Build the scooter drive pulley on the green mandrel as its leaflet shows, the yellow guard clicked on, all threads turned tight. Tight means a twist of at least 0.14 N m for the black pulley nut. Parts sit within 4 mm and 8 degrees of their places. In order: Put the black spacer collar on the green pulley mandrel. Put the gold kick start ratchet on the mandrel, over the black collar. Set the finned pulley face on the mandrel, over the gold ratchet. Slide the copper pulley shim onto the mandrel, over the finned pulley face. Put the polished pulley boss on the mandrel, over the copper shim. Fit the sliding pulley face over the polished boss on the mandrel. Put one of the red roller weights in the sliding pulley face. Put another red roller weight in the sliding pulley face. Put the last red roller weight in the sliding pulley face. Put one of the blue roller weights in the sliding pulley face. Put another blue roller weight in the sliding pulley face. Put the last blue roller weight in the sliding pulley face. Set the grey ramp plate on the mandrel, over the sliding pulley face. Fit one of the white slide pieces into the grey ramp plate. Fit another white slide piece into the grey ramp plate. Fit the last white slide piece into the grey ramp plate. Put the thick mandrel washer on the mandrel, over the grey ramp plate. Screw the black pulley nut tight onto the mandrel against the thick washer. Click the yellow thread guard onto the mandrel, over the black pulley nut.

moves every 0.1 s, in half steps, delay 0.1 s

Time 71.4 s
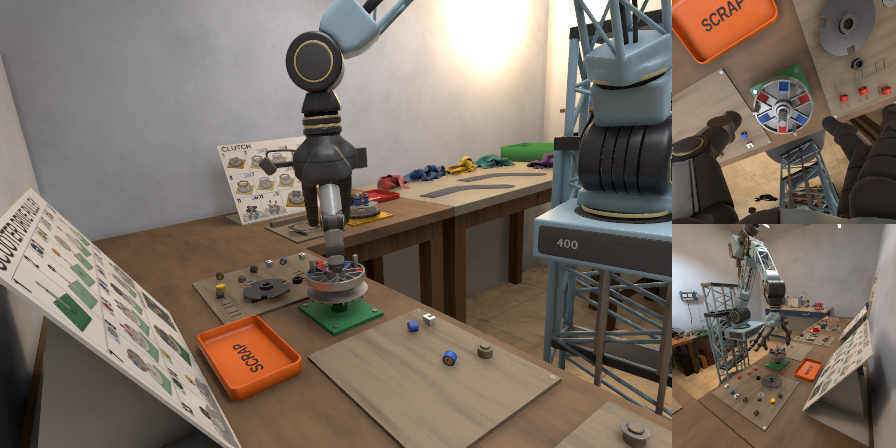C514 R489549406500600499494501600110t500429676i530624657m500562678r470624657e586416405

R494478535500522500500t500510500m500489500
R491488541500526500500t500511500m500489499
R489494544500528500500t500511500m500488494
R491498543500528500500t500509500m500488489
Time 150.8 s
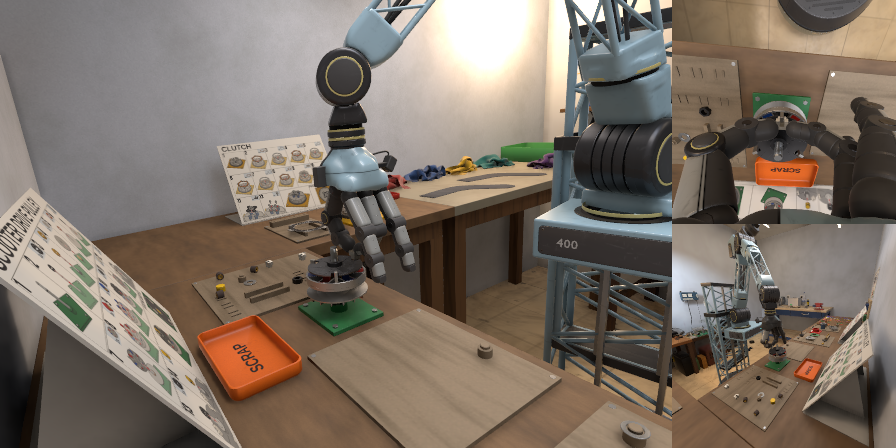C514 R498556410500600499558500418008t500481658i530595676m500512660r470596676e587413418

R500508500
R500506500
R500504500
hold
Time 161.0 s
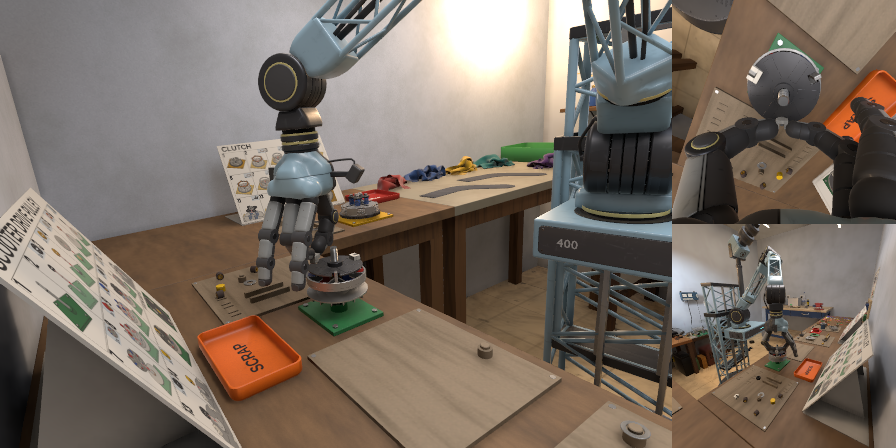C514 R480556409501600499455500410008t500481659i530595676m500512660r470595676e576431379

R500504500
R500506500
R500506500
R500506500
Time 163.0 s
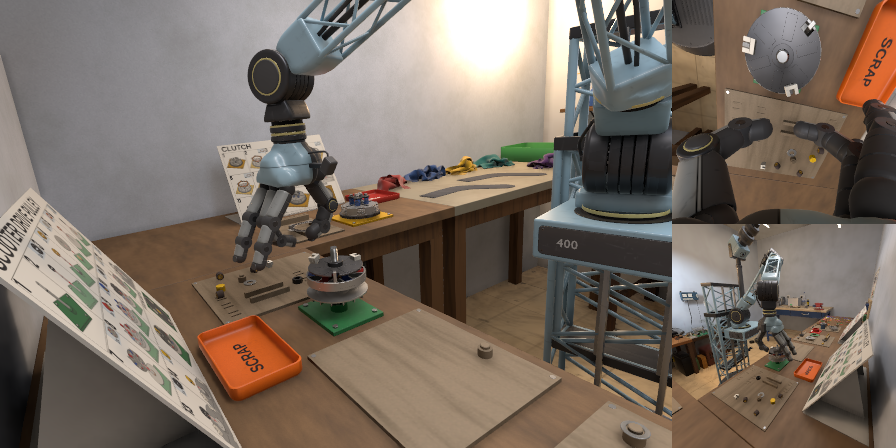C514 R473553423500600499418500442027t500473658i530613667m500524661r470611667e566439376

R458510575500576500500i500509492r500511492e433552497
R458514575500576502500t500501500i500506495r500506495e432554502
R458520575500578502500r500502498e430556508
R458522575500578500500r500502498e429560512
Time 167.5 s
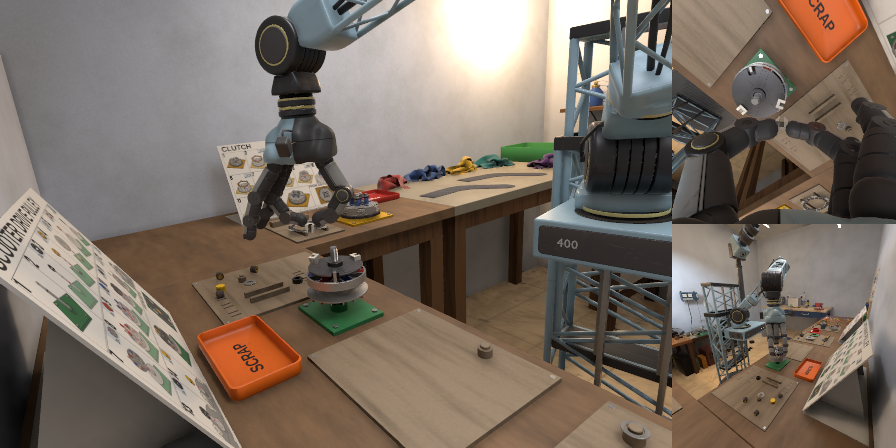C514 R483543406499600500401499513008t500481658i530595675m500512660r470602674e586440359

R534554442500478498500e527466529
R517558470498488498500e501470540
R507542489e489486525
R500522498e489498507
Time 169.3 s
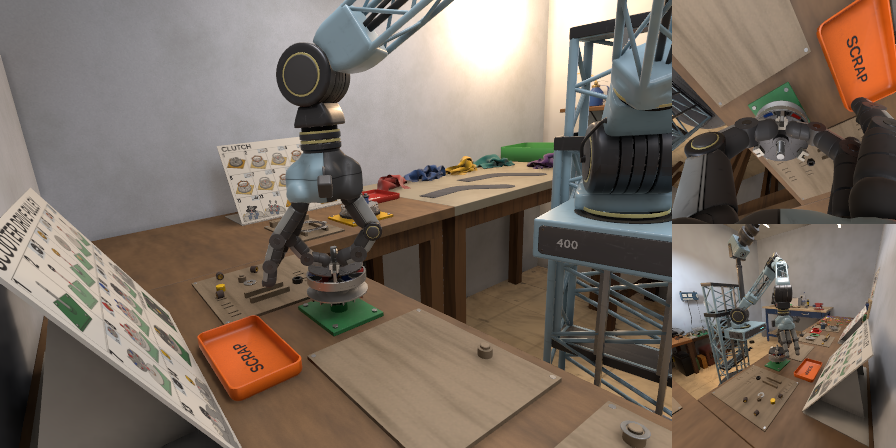C514 R489556395500600499400500499008t500481658i530595675m500512660r470602674e587436364

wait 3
R500500500
hold
hold
R500502500
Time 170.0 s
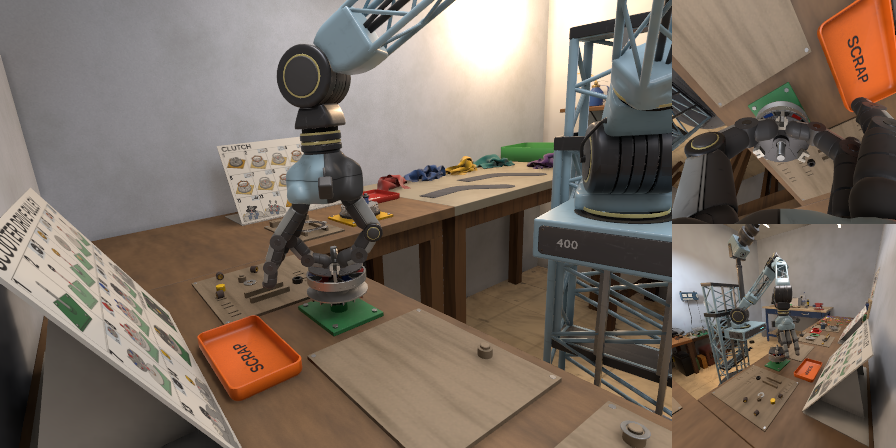C514 R489556395500600499400500499008t500481658i530595675m500512660r470602674e587435364

R500504500
R500506500
R500506500
R500506500
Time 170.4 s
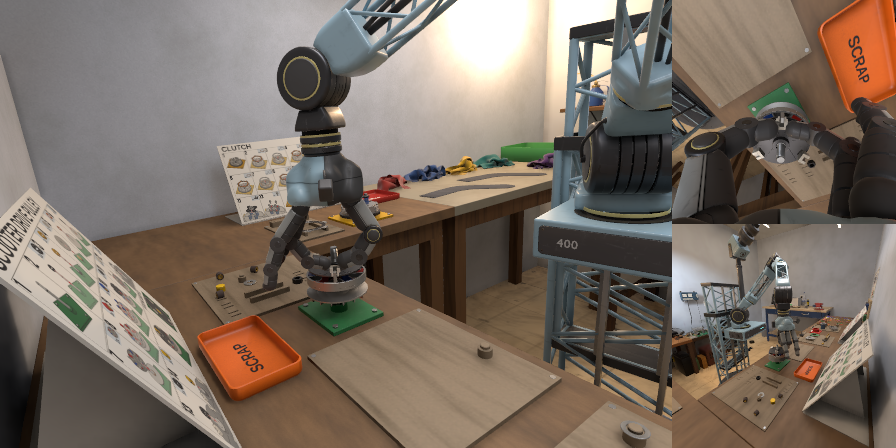C514 R489557395500600499400500499008t500481658i530595675m500512660r470602674e587436363

hold
hold
hold
R502500500500496500500
R504500500500494500500
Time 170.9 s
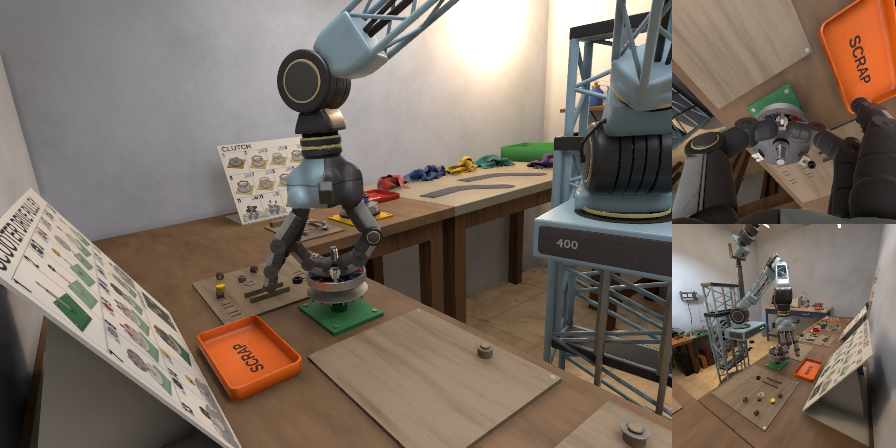C514 R489558395500600499400500498008t500481658i530595675m500512660r470602674e587436363

R504500500500492500500
R502500500500492500500
R502500502500492500500
R502500502500492500500
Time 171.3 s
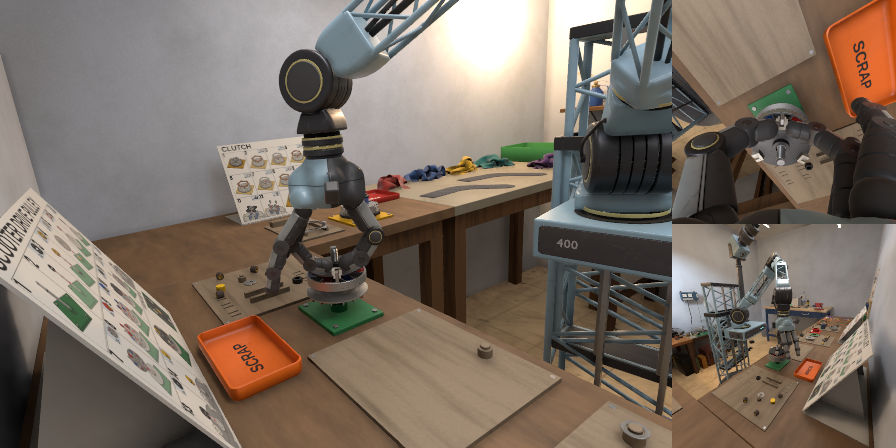C514 R490558395500600499400500492008t500481658i530595675m500512660r470602674e587435365

R504500500500492500500
R502500500500492500500
R502500500
hold
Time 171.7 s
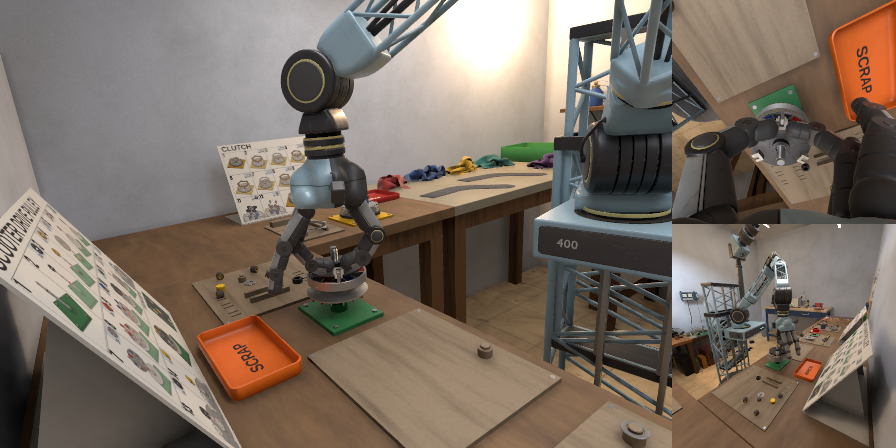C514 R490558395500600499401500487008t500481658i530595675m500512660r470602674e587434366

hold
R500498500500498500500t500503498m500496498r500503498
Rt500500499m500499500r500501500
R500498500t500499500m500501500
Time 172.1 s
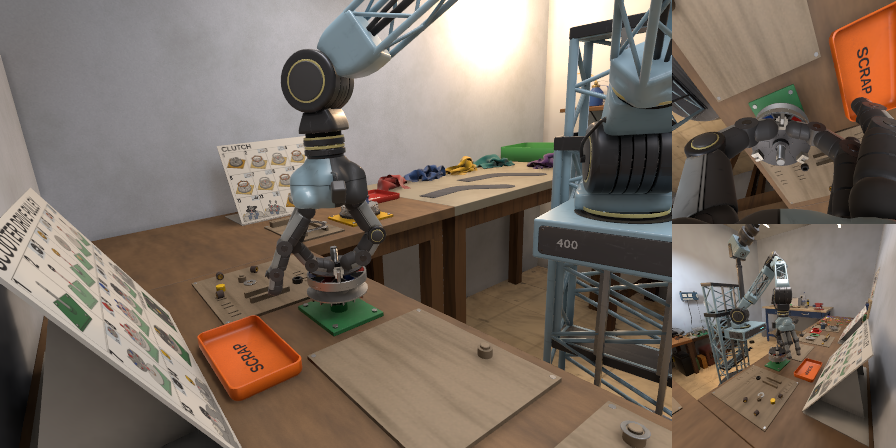C514 R490558395500600499401500486008t500481658i530595675m500512660r470601675e588434366

R500494500r500501499
R500478502t500498500m500502500
R495462507500498500500t500496500i500513494m500506500r500511493
R475448525500486500500t500493500i500517491m500509500r500515490e492488521
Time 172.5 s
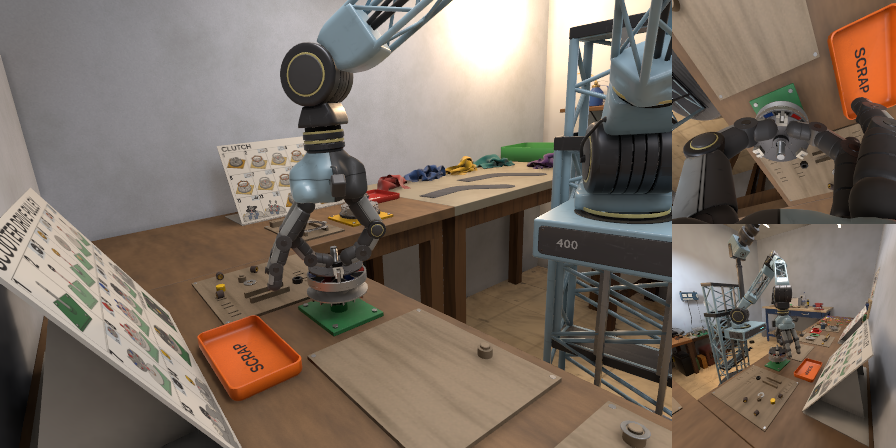C514 R490553395500600499401500486012t500479658i530598674m500515660r470604673e589432367

R451446548500472500500t500492500i500520488m500511500r500517488e469496528
R433462566500464500500t500495500i500516489r500511491e443508527
R428484573500460500500t500498500i500512491m500504500r500509492e427514532
R426500573500458500500i500508494r500505496e422516539
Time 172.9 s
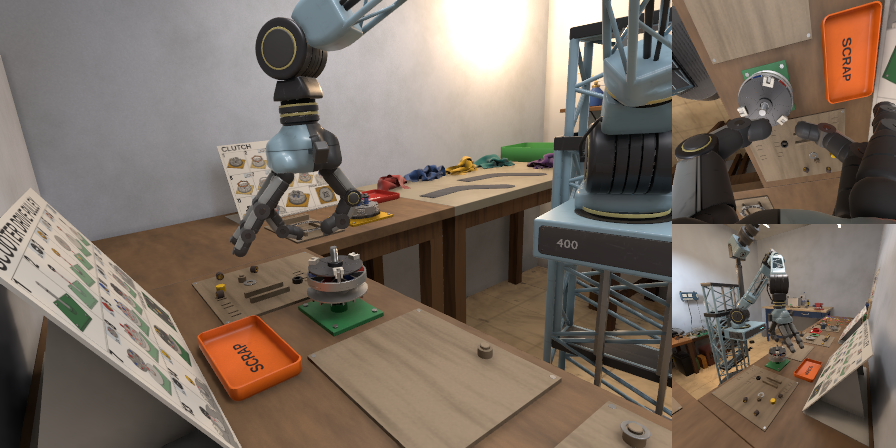C514 R479546406500600499406500466029t500472658i530619662m500524660r470618663e583432372

R426510575500460500500r500505496e420520543
R428518573500460500500i500502498r500505496e420524543
R428530573500458502500r500504496e418528543
R426538575500458502500i500502498e419534545
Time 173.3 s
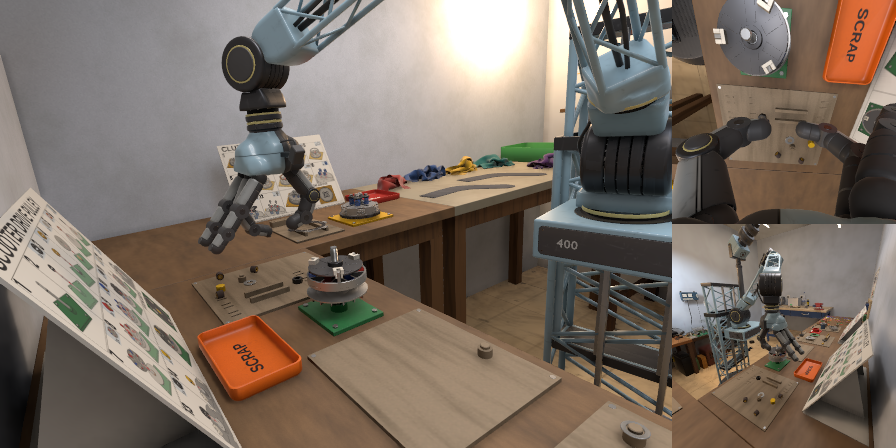C514 R462549423501600499423500436029t500472658i530622659m500525660r470622659e561438383

R426552575500458502500i500504496r500503497e415542548
R426568573500458502500i500504496r500505496e413550550
R435582564500464502500e419554545
R449592550500472502500i500504496r500503497e430554536
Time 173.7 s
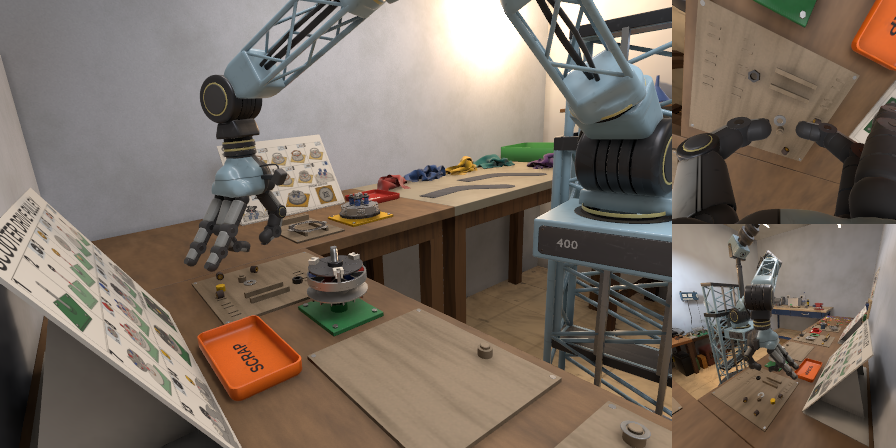C514 R446563438501600499446500416029t500472658i530622660m500525660r470624657e542449393

R469586530500482504500i500503497e450546522
R485570514e471532509
R496540502500498502500e486516502
R500516500e496504498
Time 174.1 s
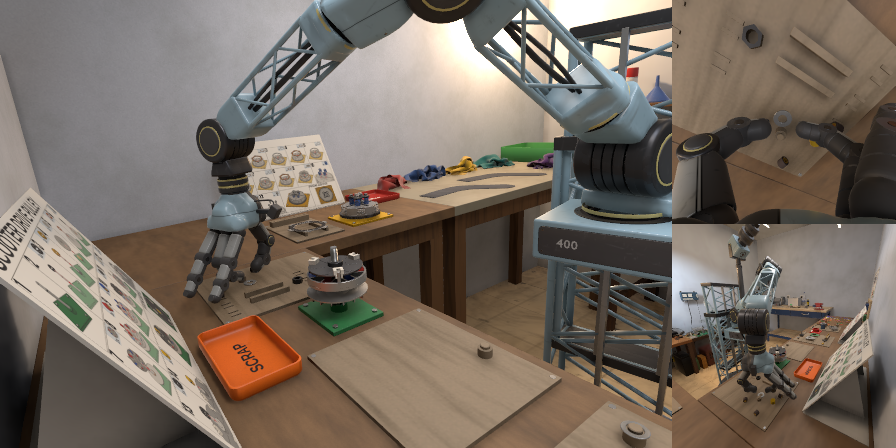C514 R442577442501600499453500412029t500472658i530621660m500525660r470625657e534457396

Ri500503497e502498498
hold
hold
Ri500503497
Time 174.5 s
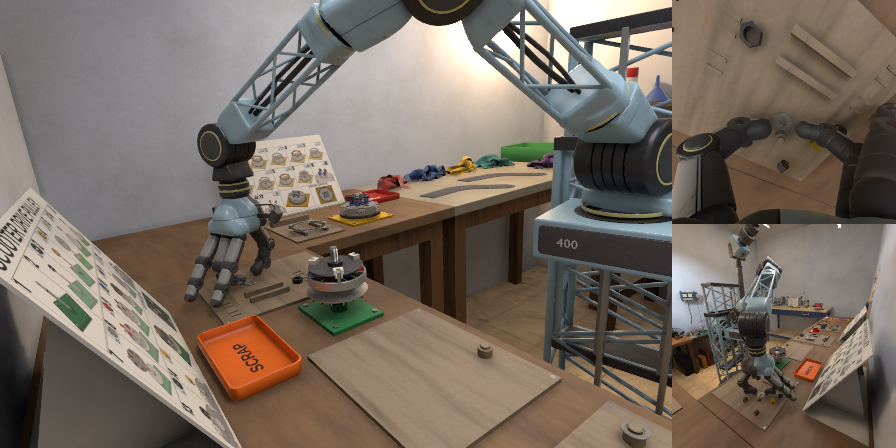C514 R442578442500600500453500412029t500472658i530619662m500525660r470625657e534457396

hold
R500504500i500503497
R502508500i500503497
R502512500i500503497
R500510500i500507494
R500508500
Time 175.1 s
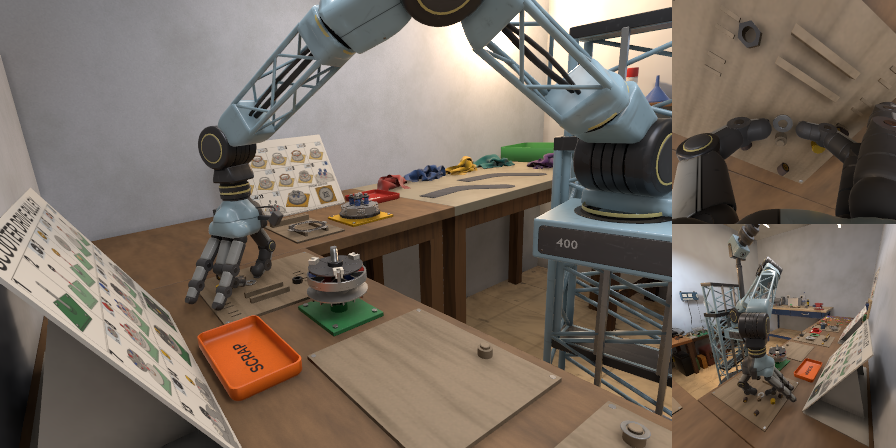C514 R442579442500600499453500412029t500472658i530618663m500525660r470625657e533457396

Ri500507494
R500502498i500503497
hold
R500502500t500501500
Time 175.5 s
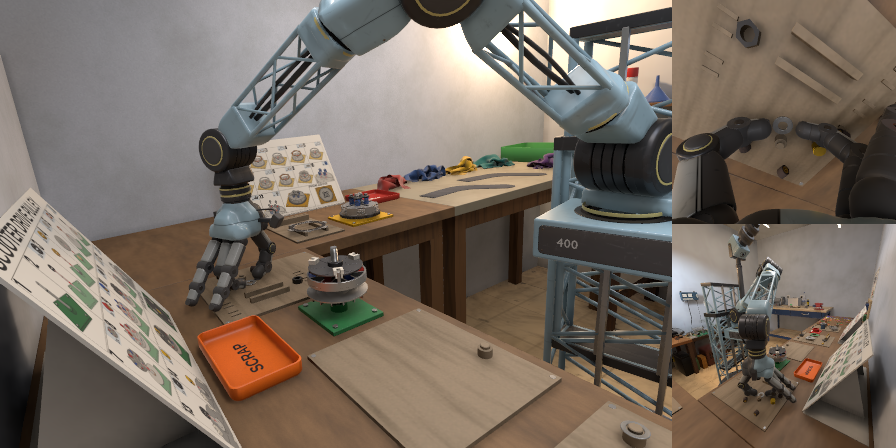C514 R442580442500600499453500412029t500472658i530624657m500524660r470625657e533457396

Rm500501500
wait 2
Rt500502500m500498501
Rt500505500m500496500
Rm500495500
Rt500504500m500495500
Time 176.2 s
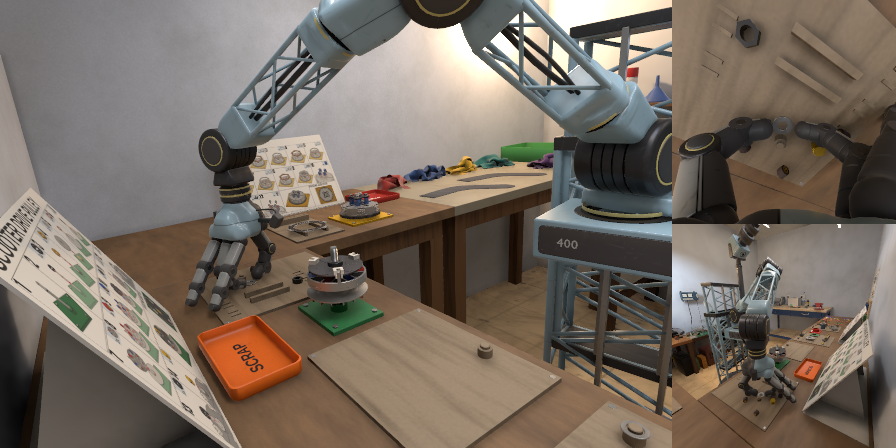C514 R442580442500600500453500412022t500476658i530625657m500522660r470625657e533457396

Rt500503500m500495500
Rt500503500m500495500
Rt500503500m500495500
Rt500500499i500499501m500498499r500499501
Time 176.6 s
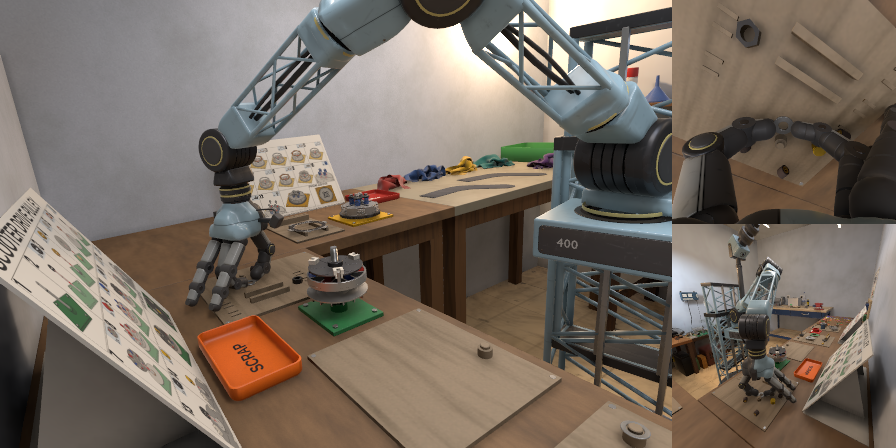C514 R442580442500600500453500412017t500478658i530625657m500518661r470625657e533457396

Rt500501498i500493506m500496497r500493506
hold
R500502500t500503499i500492506m500495498r500492506
Ri500492506r500492506
Ri500492506r500492506
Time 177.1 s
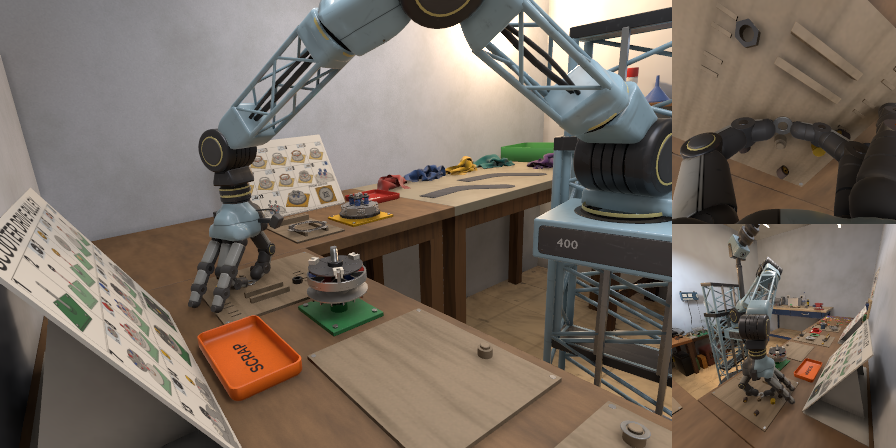C514 R442580442500600499453500412017t500477658i530619661m500518660r470617663e533457396

Ri500492506r500492505
R500500500r500492505
R500494500i500492506r500492505
R500480502502500500500i500492506r500492505
